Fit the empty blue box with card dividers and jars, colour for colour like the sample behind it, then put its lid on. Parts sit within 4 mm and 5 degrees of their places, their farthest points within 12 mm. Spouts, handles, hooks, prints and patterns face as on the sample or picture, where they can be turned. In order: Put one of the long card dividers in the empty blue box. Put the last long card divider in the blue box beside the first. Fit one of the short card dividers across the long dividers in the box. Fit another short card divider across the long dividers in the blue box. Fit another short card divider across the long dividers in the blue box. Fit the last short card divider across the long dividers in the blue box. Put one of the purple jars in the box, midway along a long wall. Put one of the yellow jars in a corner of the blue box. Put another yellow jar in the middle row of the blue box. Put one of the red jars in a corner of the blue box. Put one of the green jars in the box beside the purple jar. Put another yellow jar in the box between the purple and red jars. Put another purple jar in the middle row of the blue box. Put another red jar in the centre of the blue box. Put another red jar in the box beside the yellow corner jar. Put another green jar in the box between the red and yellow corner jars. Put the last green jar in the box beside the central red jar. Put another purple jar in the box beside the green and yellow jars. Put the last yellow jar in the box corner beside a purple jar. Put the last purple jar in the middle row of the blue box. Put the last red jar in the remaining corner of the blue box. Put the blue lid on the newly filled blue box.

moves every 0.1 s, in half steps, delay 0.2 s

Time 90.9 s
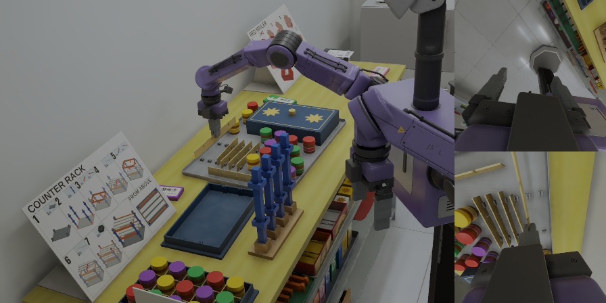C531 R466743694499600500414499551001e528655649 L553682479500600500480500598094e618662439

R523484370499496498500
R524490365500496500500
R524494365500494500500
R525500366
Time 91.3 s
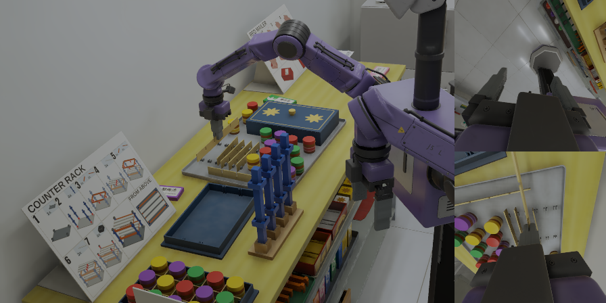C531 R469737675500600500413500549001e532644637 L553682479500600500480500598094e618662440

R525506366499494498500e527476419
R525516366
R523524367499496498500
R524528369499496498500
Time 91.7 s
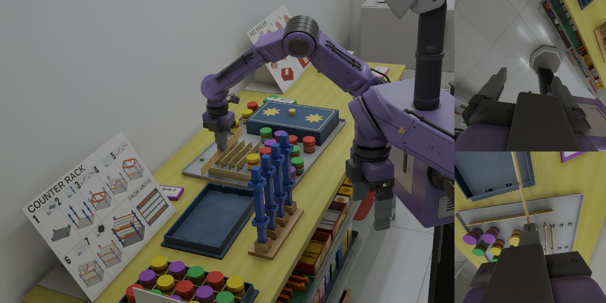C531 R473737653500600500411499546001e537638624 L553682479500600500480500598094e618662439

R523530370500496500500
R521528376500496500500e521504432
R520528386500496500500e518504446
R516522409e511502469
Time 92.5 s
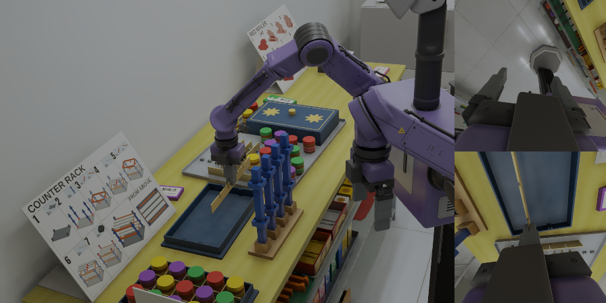C531 R479745617500600501410500543001e543637604 L553682479500600500480500598094e618662439

hold
hold
R495500489502500499500e498502501
R487502472e494506499
R475502445505500497500e487516491
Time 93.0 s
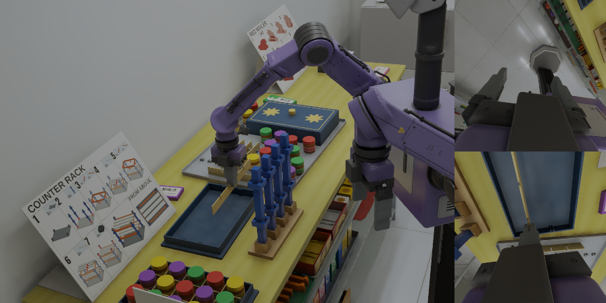C531 R479746616500600500409500542001e543637604 L553682479500600500480500598094e618662439

R465504421508500497500e479524489
R458504406510500496500e473532484
R458508406510500496500e471538483
R468516430e470536490
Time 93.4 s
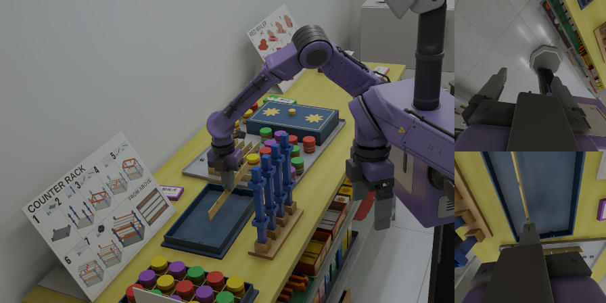C531 R476746609502600502409500542001e541639603 L553682479500600500480500598094e618662440

R481528458e475532497
R491534482e481524500
R496532493500500500500e485520498
R499526494
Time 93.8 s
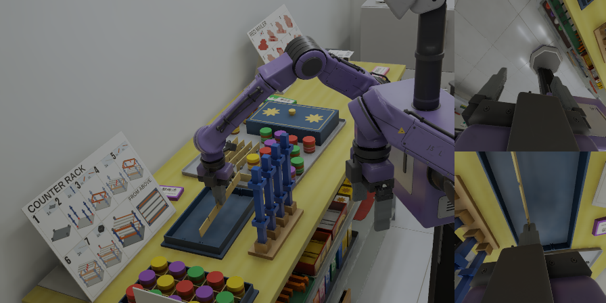C531 R470748596503600507409500542001e536645602 L553682479500600500480500598094e618662439

R497520492
R497516492497500502500
R498516497493500504500
R499522498492500505500
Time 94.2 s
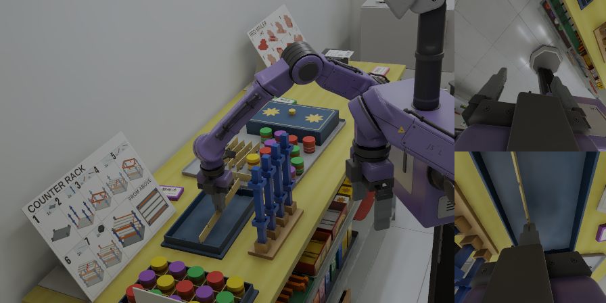C531 R470753595504600507409500542001e534648601 L553682479500600500480500598094e618662440

R500528500492500505500
R501528502492500503500
R501526502
hold
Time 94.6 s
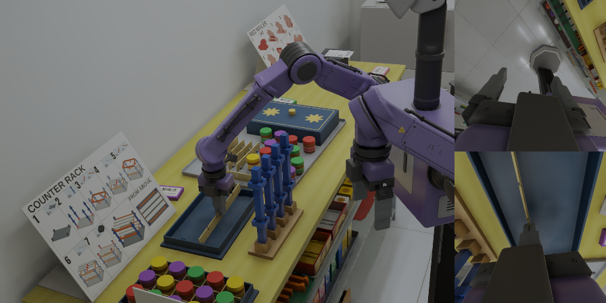C531 R469756594501600503409500542001e533648603 L553682479500600500480500598094e618662439

R501510502
hold
hold
R501502502500500500500
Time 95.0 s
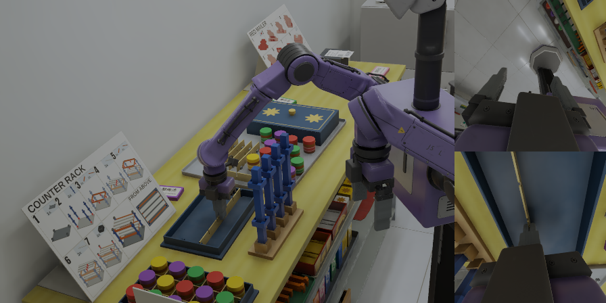C531 R469759594500600500409500542001e532649604 L553682479500600500480500598094e618662439

hold
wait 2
R501502502500500500516
hold
hold
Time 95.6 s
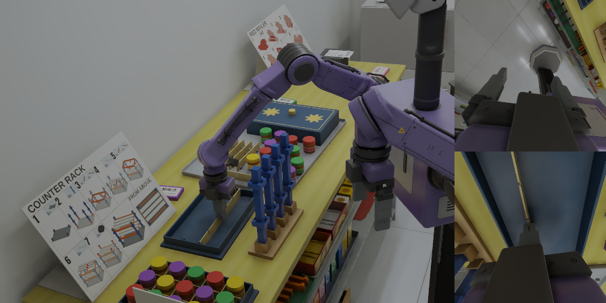C531 R470759594500600500409500542001e532649604 L553682479500600500480500598094e618662439

hold
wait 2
R500486500
R500470500
R501440506500494500500
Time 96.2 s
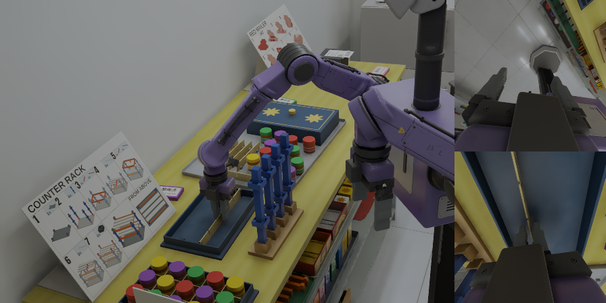C531 R470760595500600500409500542017e532649604 L553682479500600500480500598094e618662439

R505420516500488500508
R510426531500476500500
R517448546500464500500
R519470557500454500500
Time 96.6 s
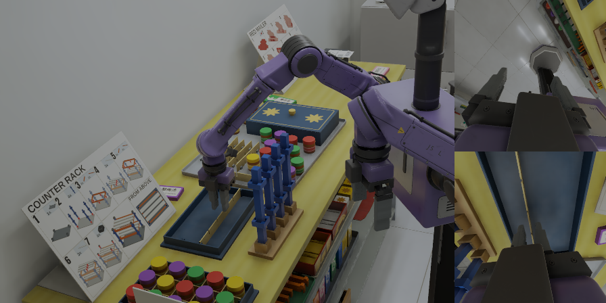C531 R470750596500600500408500539025e535645605 L553682479500600500480500598094e618662439

R519482561500450500500
R520486563500450500500
R522486562502450499500
R522486562502450499500e515478550
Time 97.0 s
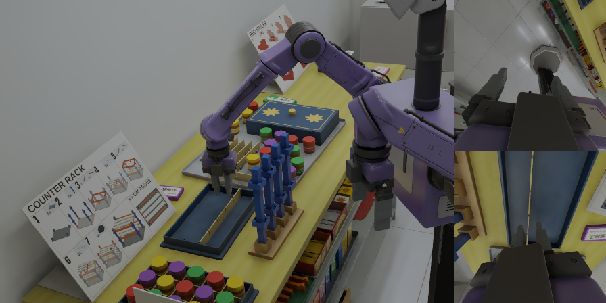C531 R473745605500600500401500515025e538638613 L553682479500600500480500598094e618662439

R522486562502450499500e515480550
R522490562500452500500e516484551
R522492562500452500500
R522498562500452500500
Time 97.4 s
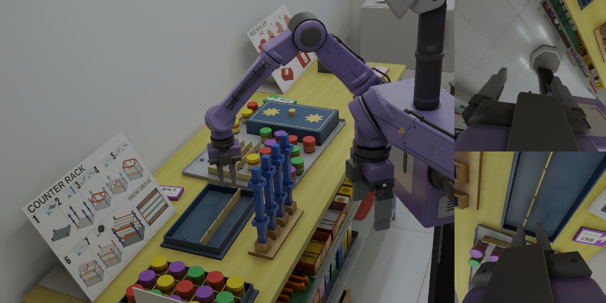C531 R477742615500600500401500486025e540634622 L553682479500600500480500598094e618662439

R519502561500450500500
R520508563502450499500
R520510563500450500500
R522512562500450500500
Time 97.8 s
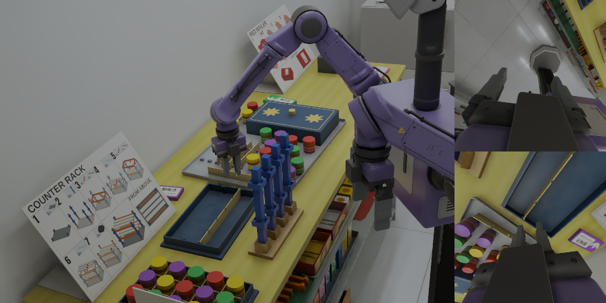C531 R480742625499600500409499459025e543632631 L553682479500600500480500598094e618662440

R521512560500450500500
R522514562502452499500
R519514561502452499500
R521514560500452500500
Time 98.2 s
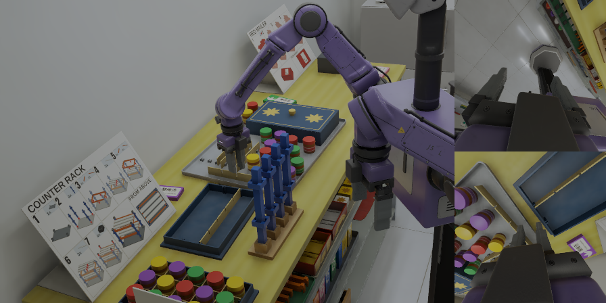C531 R484744635500600500424500435025e545632642 L553682479500600500480500598094e618662440

R521514556500454500500
R516510544500464500500
R511508533502474499500
hold
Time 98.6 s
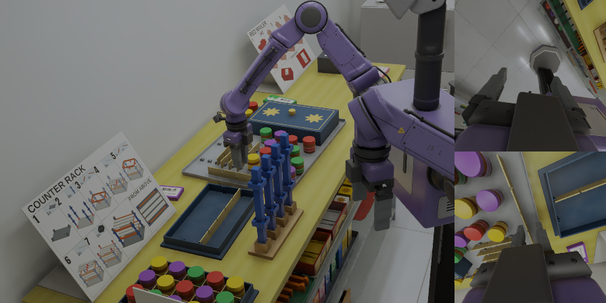C531 R487746645500600500444500417025e548634652 L553682479500600500480500598094e618662440

R503502508500494500500
R501500502
hold
hold
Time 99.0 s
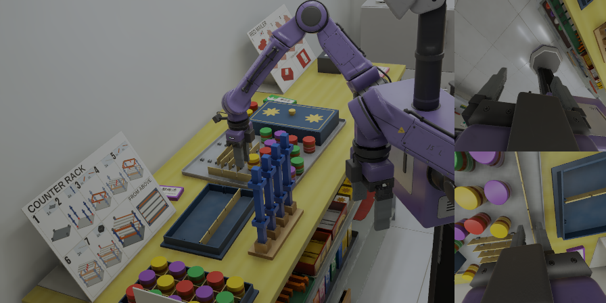C531 R488747648500600500451500413025e549635656 L553682479500600500480500598094e618662440

R500510500
R500522500
R500546500
R500562500
